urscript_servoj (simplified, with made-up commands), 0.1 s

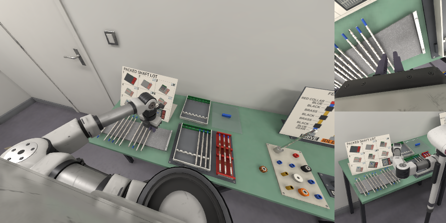R joints -95 94 97 127 91 82 -17, 563 205 885, 0 0 -100, -25 -97 0, 17. Torso joints 658. Base. Head 16 49. Camera 245 22 1447, 64 18 -75, 28 -96 0
servoj([-1.6624, 1.6382, 1.6921, 2.2152, 1.5866, 1.4363, -0.3009])
rq_move(215)
set_torso([0.658])
set_base([0.000, 0.000, 0.0000])
set_head([0.2807, 0.8486])

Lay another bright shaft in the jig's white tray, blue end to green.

servoj([-1.6871, 1.6241, 1.7249, 2.1679, 1.6126, 1.4207, -0.4381])
set_base([0.000, 0.000, 0.0001])
